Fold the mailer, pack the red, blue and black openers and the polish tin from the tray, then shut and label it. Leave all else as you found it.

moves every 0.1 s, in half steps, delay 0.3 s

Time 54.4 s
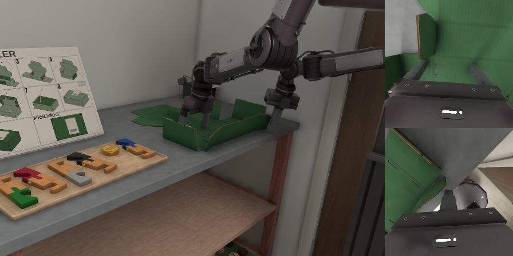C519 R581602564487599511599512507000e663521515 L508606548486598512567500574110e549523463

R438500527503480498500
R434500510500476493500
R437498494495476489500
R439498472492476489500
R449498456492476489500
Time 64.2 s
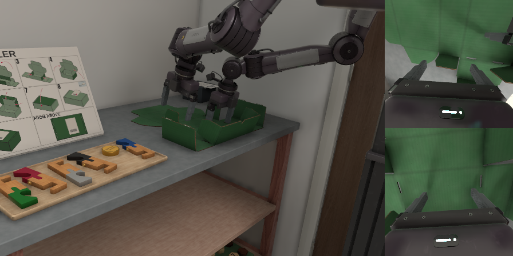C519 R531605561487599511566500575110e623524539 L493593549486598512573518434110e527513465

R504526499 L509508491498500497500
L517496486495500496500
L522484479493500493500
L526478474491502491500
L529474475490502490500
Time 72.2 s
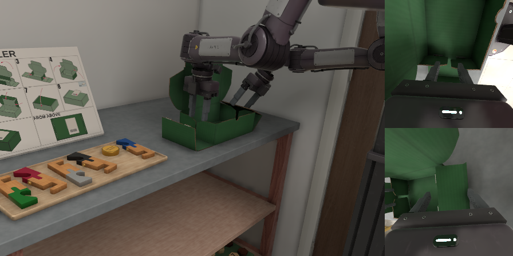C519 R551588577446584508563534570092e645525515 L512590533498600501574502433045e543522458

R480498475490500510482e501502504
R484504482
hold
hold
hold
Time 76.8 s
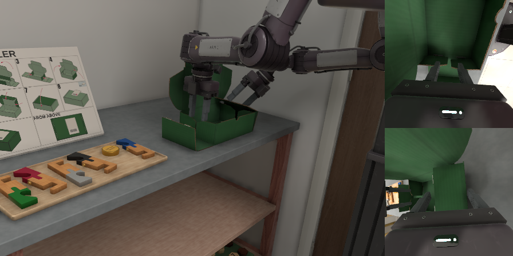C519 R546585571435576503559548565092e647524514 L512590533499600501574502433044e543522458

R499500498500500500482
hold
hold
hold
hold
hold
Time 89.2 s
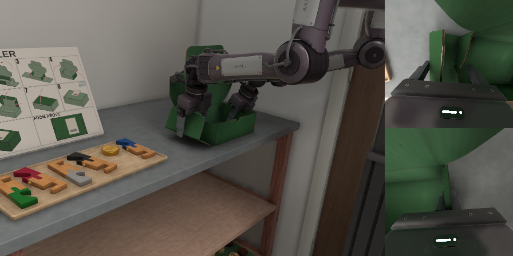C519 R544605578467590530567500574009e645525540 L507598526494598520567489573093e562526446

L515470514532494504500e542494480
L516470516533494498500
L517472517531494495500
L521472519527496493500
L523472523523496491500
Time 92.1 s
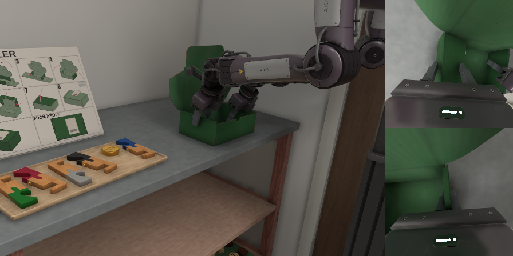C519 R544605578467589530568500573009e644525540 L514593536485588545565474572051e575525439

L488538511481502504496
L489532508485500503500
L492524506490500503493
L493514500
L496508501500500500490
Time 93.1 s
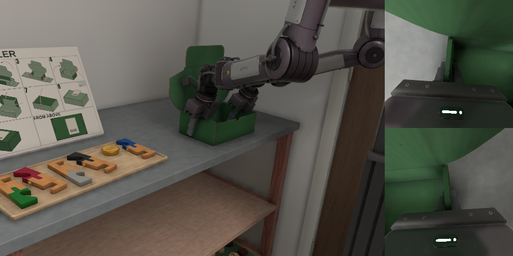C519 R545605579468589531568500573009e644525540 L508605536478596519567501574011e557526448

L505500504505498497500
L504500502
L501500502503500498500
L501500502502500499500
L501500502500498500500
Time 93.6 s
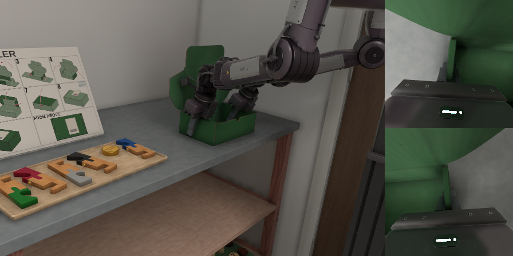C519 R545605579468589531568500573009e645525540 L507605536478596520567500574008e557526447

hold
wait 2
L500498500509498513508
L502496499517498527500
L500500500523500535500
L500508500521500537500
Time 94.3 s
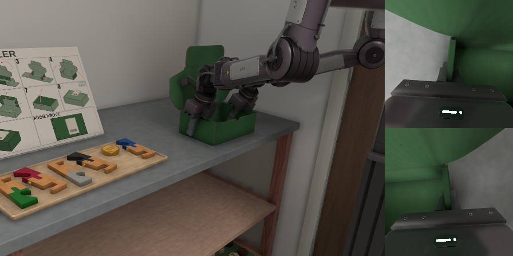C519 R545605579468589531568500573009e644525540 L507605536478596520568500574008e557526447

L504520499511502526508
L508534497
L511538495
L510538493501500509511
L511540495
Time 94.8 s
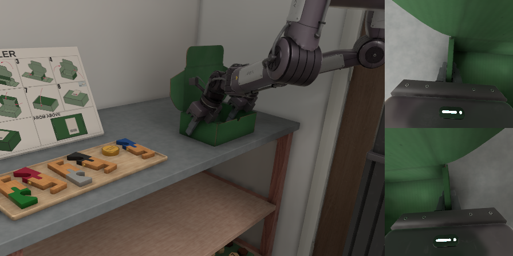C519 R544605578467589530567500574009e644525540 L506604536461587531567503574011e556526440

L511542495
hold
hold
hold
hold
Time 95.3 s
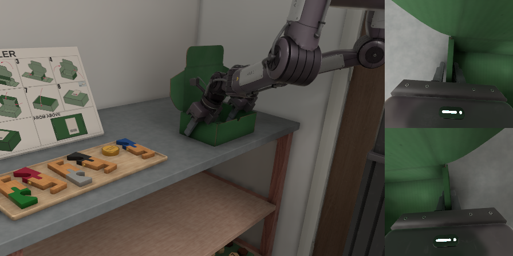C519 R544605578467589530567500574009e644525540 L506604536461587531567504574022e555526441

hold
L511538495
L512520496504500499500
L513504498504500492500
L509498499505498497500
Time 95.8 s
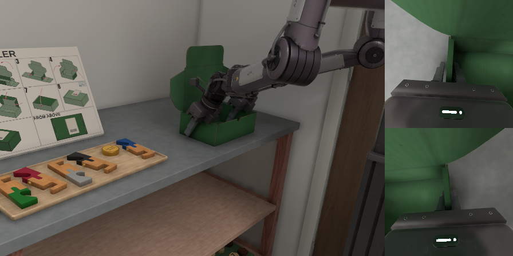C519 R544605578467589530567500574009e644525540 L506604536461587531567504574022e555526441

hold
L503498500
hold
R503510498501502502535 L502500499501500502522
R505502497500500500500 L502498499499498498500
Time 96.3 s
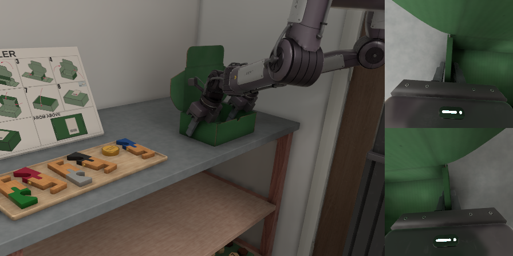C519 R544605578467589530567500574009e645526540 L508604536466589531567500574022e557526440

R507492495499498498500 L502498496498498497500
L502496499498498497500
R502490499 L503492498
R500466497495500496500 L502468499499500498500
R502436499491500491500 L500442497495500496500
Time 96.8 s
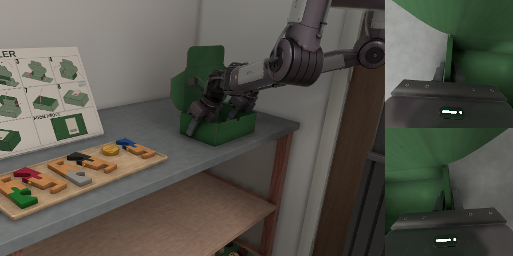C519 R545604578468590529566500575032e646525540 L508604536467590529566500575022e557526440

R508416504489502488500 L495418493494500495500
R518412512485506486500 L488410487494500492500
R542432524486512490500 L474428467495500493500
R567460538488520494500 L457454447497498495510
R585482550488524496500 L445482423495496493500
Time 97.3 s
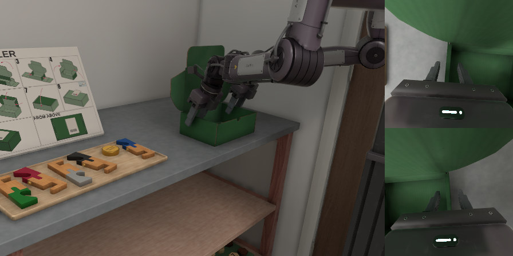C519 R545592578473593524567500575044e646526539 L508592536469591526566501575044e557526438

R588494551490526500500 L442504409494494492500
R569502539493522500500 L444518400491490491500
R546502526497514500500 L445524399490486490500
R521500512 L449524404490486490500
R505500504500502500500 L456522414492488489500
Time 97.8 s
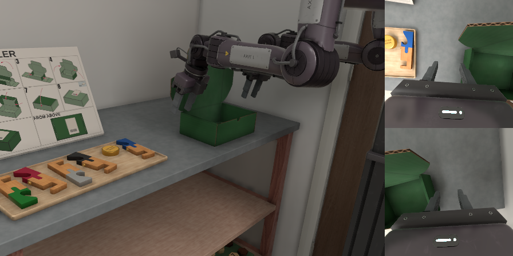C519 R565581590481597516580506559044e646526524 L494582517476595521564499577054e566526436

L466516436494492492500
L480508458495494496500
L492502479
hold
L502500499500500500500
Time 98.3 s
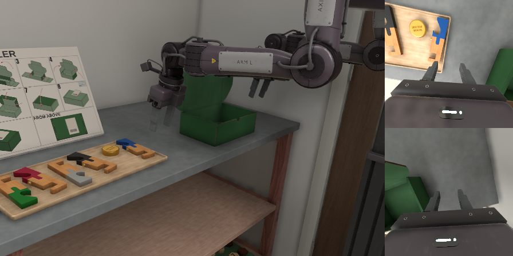C519 R569582593482597516583507556044e646526523 L483588496483598512556499583054e568526440

hold
hold
hold
hold
L502496499
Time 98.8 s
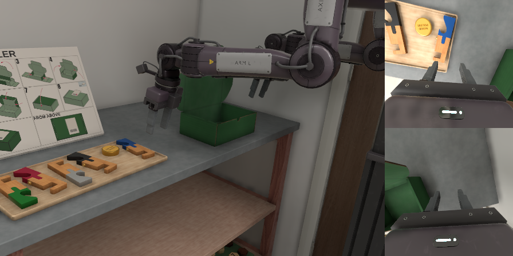C519 R569582593482597516583506556044e646526523 L481588493484598510555500584054e567526440

R504498499
hold
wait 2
B499504496
B497515486
B495529473
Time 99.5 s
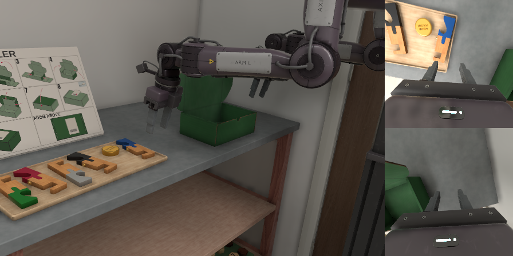C519 R569581593482597516583506556044e646526523 L481588493484598510555500584054e568526440

B494541463
B494547458
B494546459
B494538466
B496524478
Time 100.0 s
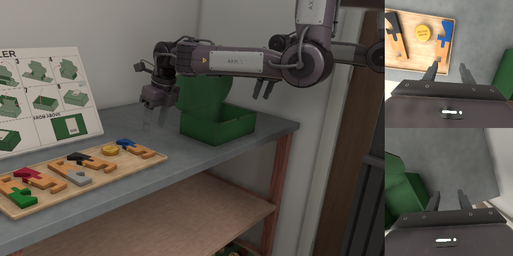C519 R573581585483597517588507548044e642526506 L476588493484598512562501579054e555526432

hold
hold
hold
hold
hold
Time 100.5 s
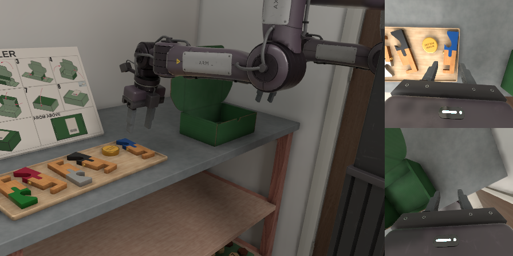C519 R573581575485597519591506540044e637526494 L469588493486598514569500573054e545526426

hold
hold
hold
hold
hold
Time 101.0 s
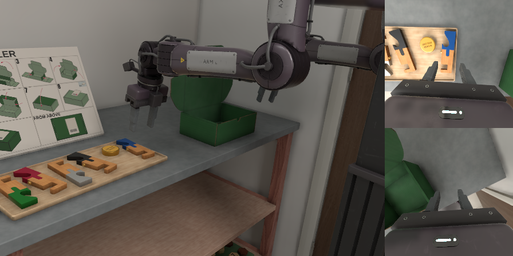C519 R574581576485597519591506540044e638526494 L470588493486598513568500573054e546526427

L501518499500500500496
L497538497
L497550497
L499552499
L500544497
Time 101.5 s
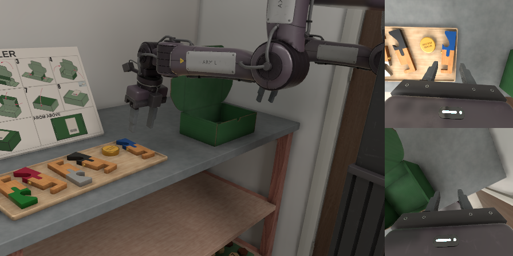C519 R574582577485597519591506540044e638526494 L470589493486598513569500573054e545526427

L501532499
L503520500
L500510497
L493504490
L489502486
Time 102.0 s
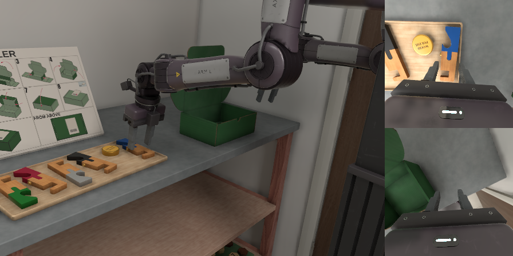C519 R574581576485597519591506540044e638526494 L469602493486598513568500573050e542526427

L493500490
L497500494
L500504497
L501506499
hold
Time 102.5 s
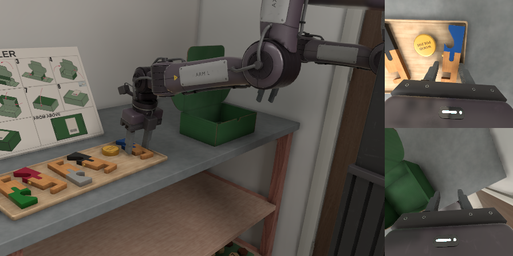C519 R574581576485597519591506540044e638526494 L468604491486598513569500573050e542526427

hold
L501500499500500500460
L501500499500500500460
L501498499500502500460
hold
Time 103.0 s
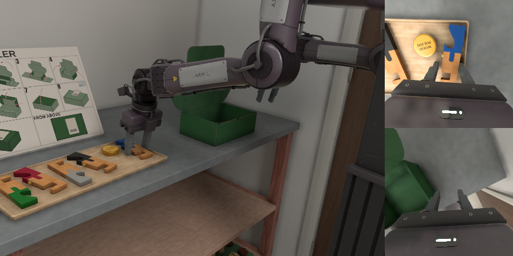C519 R574581576485597519591506540044e638526494 L467605491486598513568500573050e541526427

L501498499500500500500
L501500499500500500490
L503500500500500500490
L503500500500500500490
hold
hold
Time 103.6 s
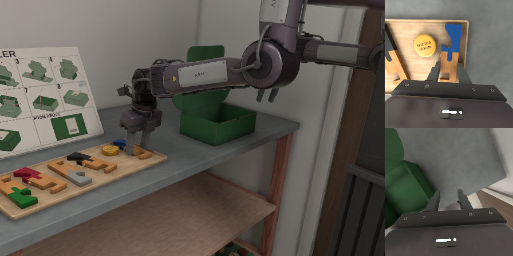C519 R574581576485597519591506540044e638526494 L468605491486598513569500572040e541526427

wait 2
L501478499
L504458501500504500500
L514446508501514501500
L528444517500528500500
L543454528500544500500
L553464538500558500500
L558470540500566500500
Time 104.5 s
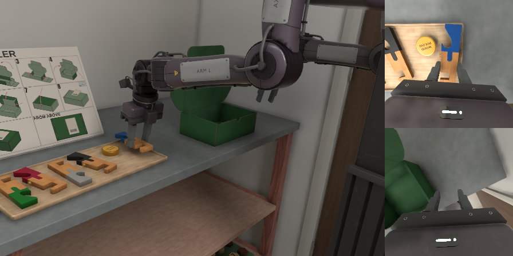C519 R574581576485597519591506540044e638526494 L470596493487598514574500567040e545526427

L561470540500570500500
L563470542500570500500
L563470542501570499500
L564474546501566499500
L566476553500562500500
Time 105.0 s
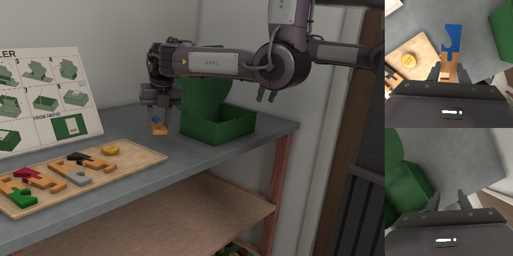C519 R574581576485597519591506540044e638526494 L483588502496598518598500521040e548526429

L570484569500554500500
L573490586501546499500
L577496595500542500500
L580500604500536500500
L576508600501528499500
